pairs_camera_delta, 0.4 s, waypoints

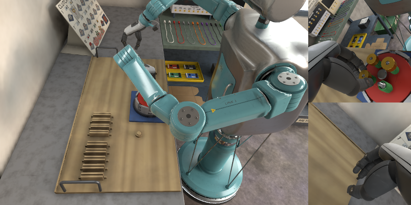R -112 -282 1070, -8 69 72, -100 -3 -9, 26, tips 15 26 125, 24 68 125, 6 67 125. L -34 -64 883, -9 68 73, -54 58 -60, 14, tips 22 -32 124, 23 -64 125, 6 -57 125. Base. Camera 1552, 8 -69 -72

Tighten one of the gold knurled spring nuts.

R: position x=+0 y=+0 z=+0 grip=+1 thumb thumb_x=+0 thumb_y=+0 thumb_z=+0 index index_x=+0 index_y=+0 index_z=+0 middle middle_x=+0 middle_y=+1 middle_z=+0 | L: position x=+0 y=+0 z=+0 rotation rx=-0.1 ry=+0.3 rz=+0.5 grip=+6 thumb thumb_x=+0 thumb_y=+4 thumb_z=+0 index index_x=+0 index_y=-3 index_z=+0 middle middle_x=+0 middle_y=-3 middle_z=+0 | base forward=+0 left=+0 turn_left=+0.0
